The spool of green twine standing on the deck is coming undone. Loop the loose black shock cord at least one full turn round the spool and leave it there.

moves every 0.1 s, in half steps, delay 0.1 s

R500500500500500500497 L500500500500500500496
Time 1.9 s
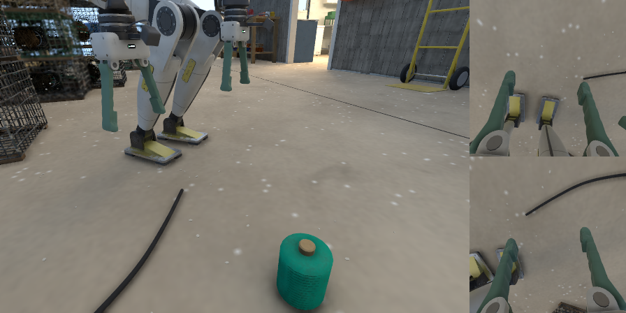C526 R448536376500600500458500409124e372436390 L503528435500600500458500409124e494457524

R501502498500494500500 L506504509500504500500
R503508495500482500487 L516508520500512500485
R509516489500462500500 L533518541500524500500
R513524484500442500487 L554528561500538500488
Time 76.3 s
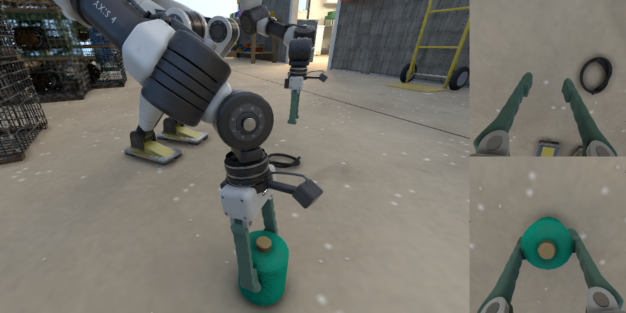C526 R513584321515598491450500414078e438471355 L561569478500600500466500406061e525476546

Re503482469
Re503482469
Re503480469
Re507482471
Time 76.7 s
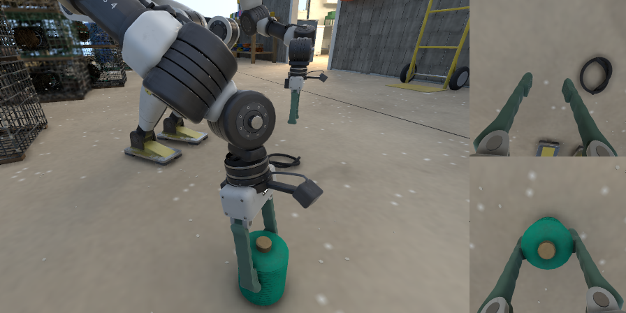C526 R513584321515598491450500414078e439467349 L561569478500600500466500406061e525476546

Re507482474
Re509482475
Re510480473
Re512480474
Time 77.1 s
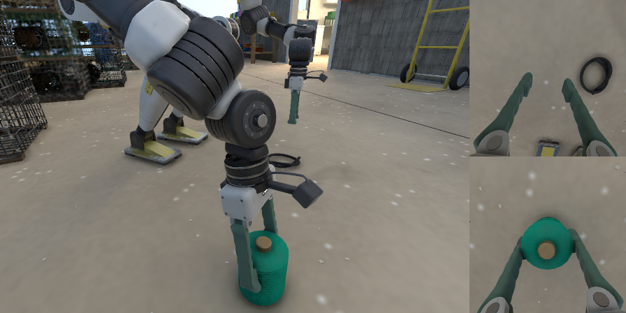C526 R513584321515598491450500414078e440463343 L561569478500600500466500406061e525476546

Re514480475
Re512480477
Re514480478
Re514480478
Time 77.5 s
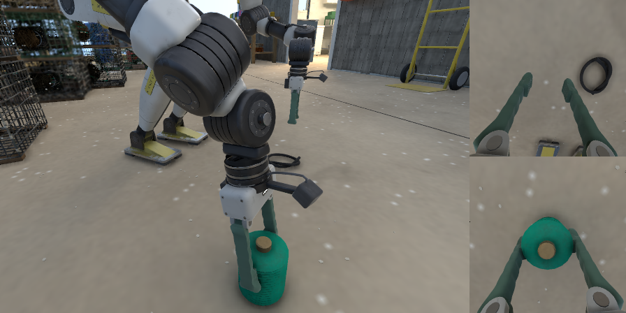C526 R513584321515598491450500414078e443459337 L561569478500600500466500406061e525476546

Re516480479
Re517480480
Re516480482
Re515480484
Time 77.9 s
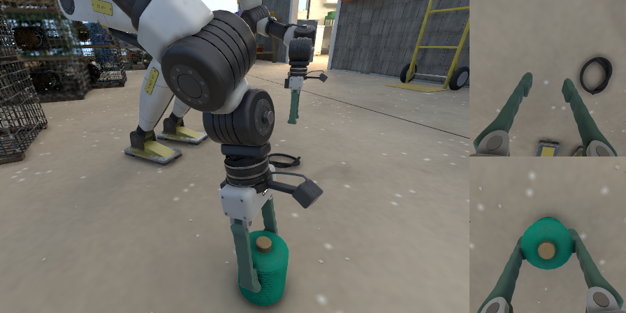C526 R513584321515598491450500414078e446455333 L561569478500600500466500406061e525476546

Re520480484
Re521482485
Re519482486
Re520482487
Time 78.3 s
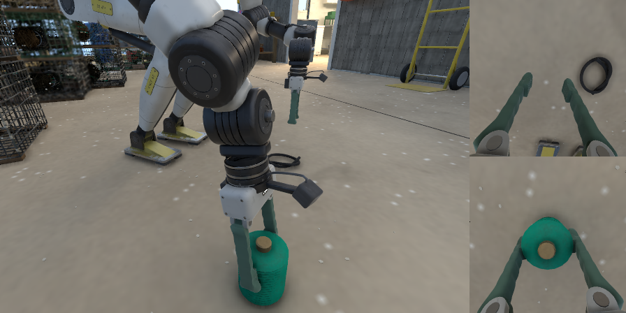C526 R513584321515598491450500414078e450451330 L561569478500600500466500406061e525476546

Re522482488
Re524480489
R500494500
R500486500
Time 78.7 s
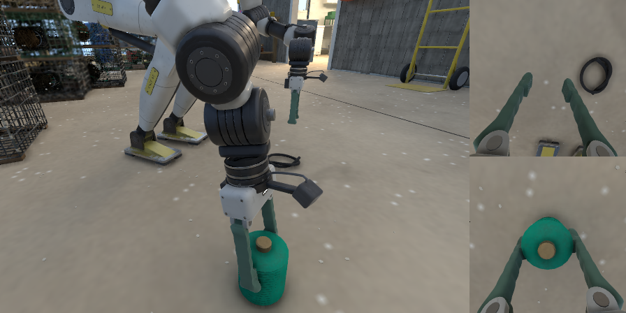C526 R513584321515598491450500414078e455447327 L561569478500600500466500406061e525476546

R503468509499500497500e488478478
R507450526498498496500 L500500500
R511446553495494492500
R516454582495490490500
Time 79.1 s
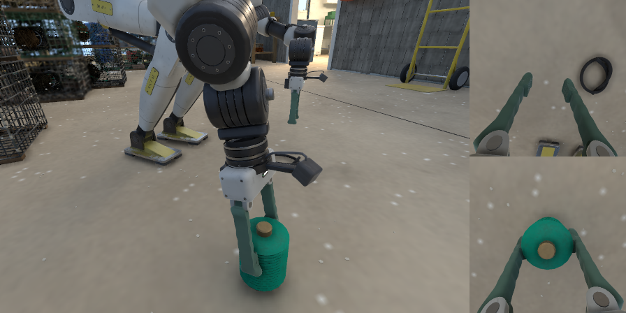C526 R514577325517598490451500413078e453443323 L561569478500600500466500406061e525475546

R520468601494488487500
R522476607494486487500e496514509
R522484610494486487500e506518516
R523490608494486487500e512524522
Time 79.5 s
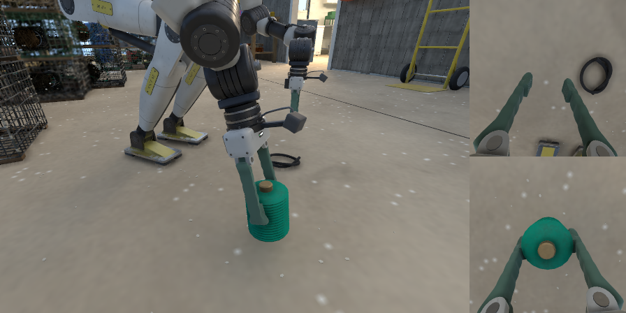C526 R518571346527595487459499409078e449444323 L561569478500600500466500406061e525475546

R520494608494486487500e515530529
R520494608494486487500e522532533
R520494608491488487500e529536540
R519494610490488489500e536536547
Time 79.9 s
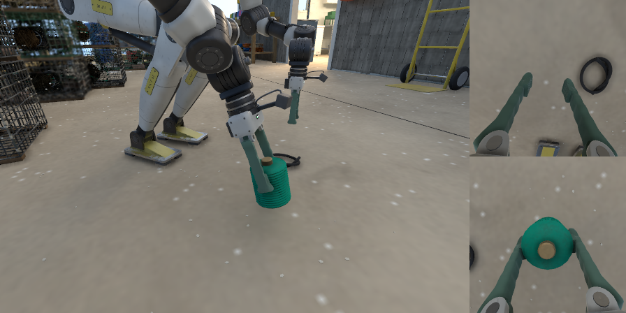C526 R523570370537592486468498405078e453450329 L561569478500600500466500406061e525475546

R518494609490488489500e540536552
R520494608491488487500e550534559
R520496608491488487500e559532567
R520496608490488489500e564528574
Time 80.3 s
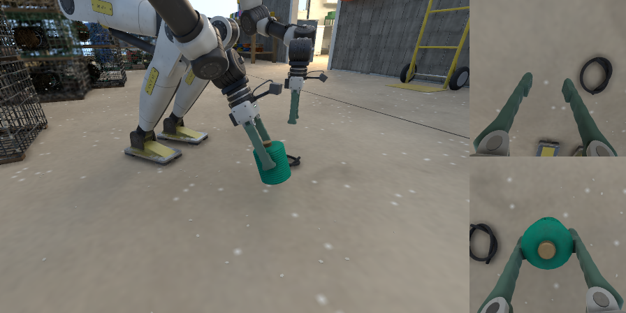C526 R527569393546587483476494403078e462458340 L561569478500600500466500406061e525476546

R520494608490488489500e563528583
R523494608490490489500e560524591
R523496608492492490500e554522597
R525496609492492490500e545520600
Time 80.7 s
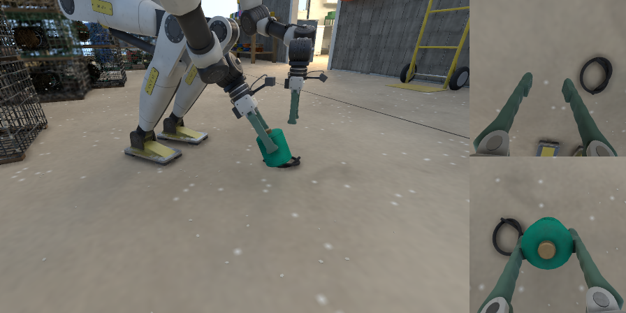C526 R531569416555582481483488402078e475464358 L561569478500600500466500406061e525475546

R527496606494492491500e533518600
R531496603495494492500e523516598
R528504585e508514584
R524518556e498512563
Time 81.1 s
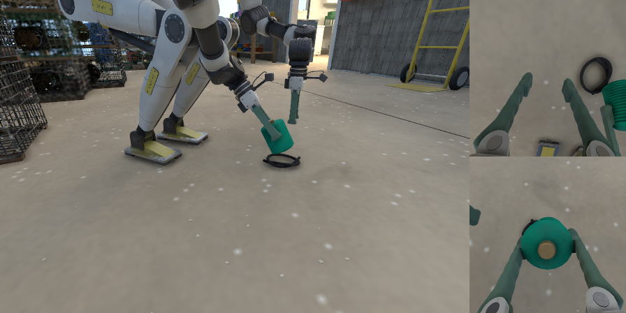C526 R538569439560577480487485402078e482468380 L561569478500600500466500406061e525475546

R518524528
R511518512
R504508505
R502502501
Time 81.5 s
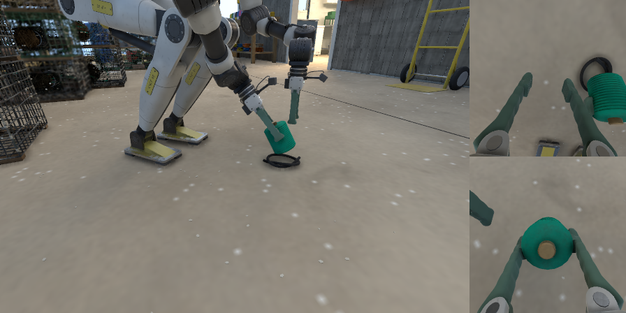C526 R541573445560577480487485402078e481470391 L561569478500600500466500406061e525476546

hold
hold
hold
R500504500
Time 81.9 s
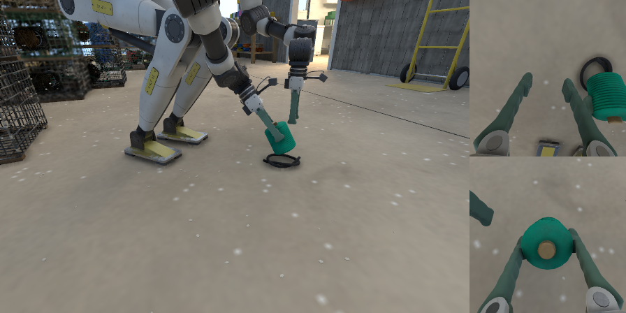C526 R541573445560577480487485402078e481470391 L561569478500600500466500406061e525476546

R500512500
R499520502
R499524502
R500522500
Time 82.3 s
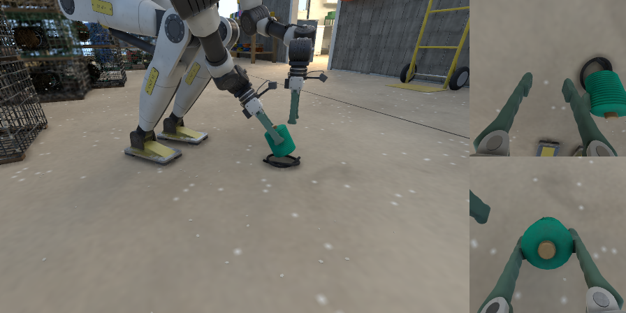C526 R541577445560577480487485402078e480471393 L561569478500600500466500406061e525476546

R501518498502504501500
R502510501508514503500
R504504500513524506500
R504500500515528507500
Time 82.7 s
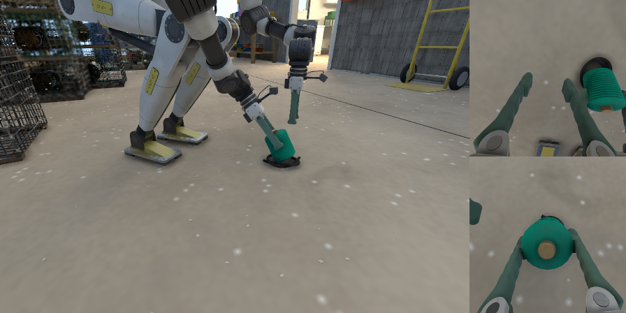C526 R542581445558579479480488403078e477472397 L561569478500600500466500406061e525476546

R507498500516528505500
R506498502516528505500
R506498502516528505500
R506498502518526505500
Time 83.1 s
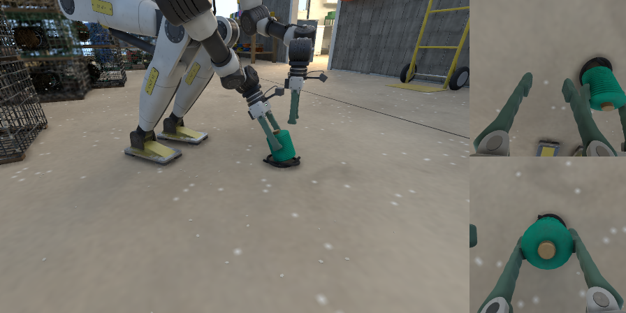C526 R543581445548585477460498408078e474473399 L561569478500600500466500406061e525476546

R504500500517520506500
R503500499511502509500e499502483
R500498500504484512500
R498498496500474512500
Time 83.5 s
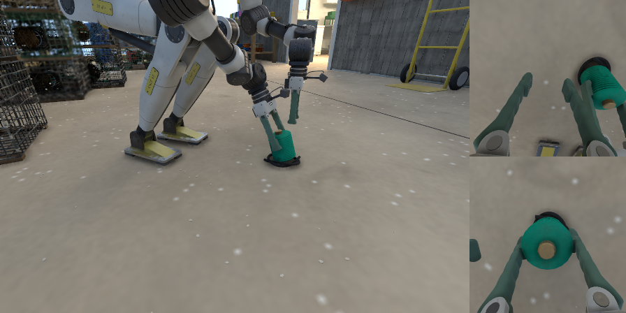C526 R544581445541589482453504412078e473474399 L561569478500600500466500406061e525476546

R498498496496468509500
R498498499496466507500
R497500498496464507500
R497500498495464508500
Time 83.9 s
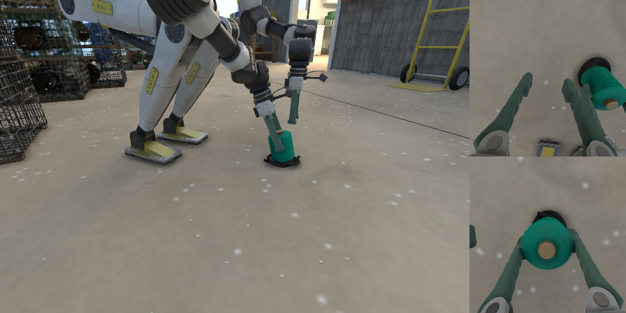C526 R543582445538592489475499403078e474473392 L561569478500600500466500406061e525475546

R498500496495466508500e519490479
R498498499496466507500
R498498499495466508500
R498500499493466510500
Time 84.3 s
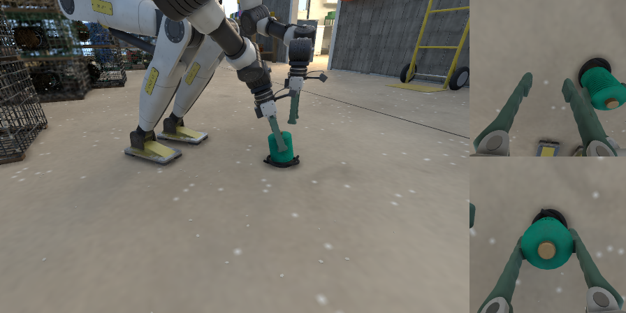C526 R543582444535594495501494400078e477471387 L561569478500600500466500406061e525475546

R498500499495468511500
R503502499499472513500
R504504500502478516500
R507502500505484515500
